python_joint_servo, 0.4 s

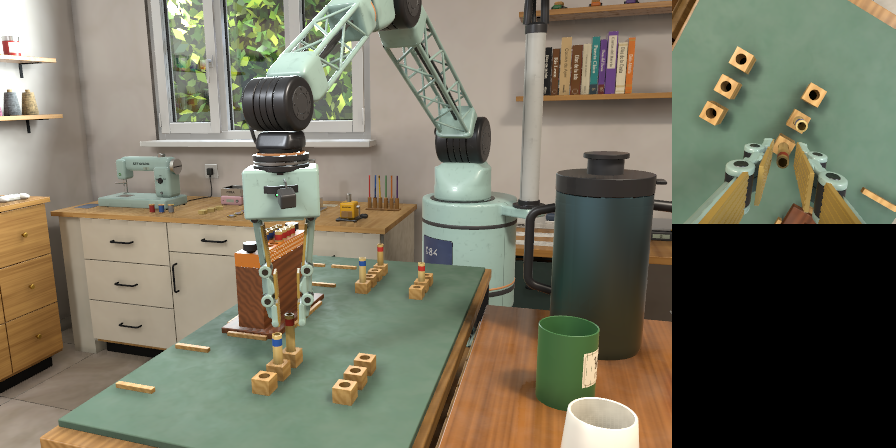R joints -27 56 66 0 59 -31, 906 450 114, 0 0 -100, 85 -53 -1, 30. Torso joints 175. Base. Camera 1356 1271 453, -54 -81 -20, -83 56 -3
arm.servo_j([-0.473, 0.969, 1.151, 0.006, 1.023, -0.539])
arm.gripper.move(0.030)
torso.move(0.175)
base.move(0.000, 0.000, 0.000)

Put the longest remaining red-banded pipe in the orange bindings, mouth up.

arm.servo_j([-0.474, 0.967, 1.157, 0.000, 1.014, -0.535])
arm.gripper.move(0.008)
